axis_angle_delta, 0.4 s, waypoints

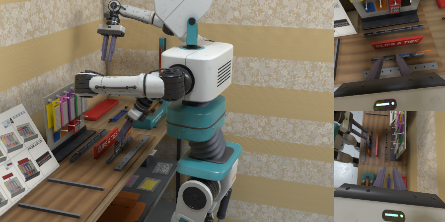R 598 -206 1166, -2 41 -91, 100 3 0, 26. L 363 66 903, 54 7 -84, 14 -99 1, 48. Base. Camera -508 1488 1623, 39 -85 -34, -91 -42 1

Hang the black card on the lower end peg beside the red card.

right position: 0.0 0.0 0.0
left position: 0.3 0.0 -5.2; rotation: 0.92 0.23 -0.32 0.6
base: 0.0 0.0 0.0
